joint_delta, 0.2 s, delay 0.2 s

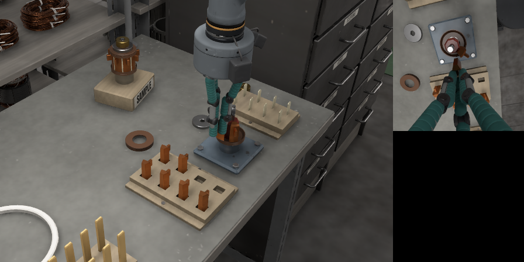R joints -14 -6 34 101 -14 53 -109, 569 166 99, 0 0 -100, -91 -42 0, 6. Torso joints 735. Camera 247 849 689, 37 -69 -62, -86 -50 4

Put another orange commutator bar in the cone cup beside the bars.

R511501495517502486488494
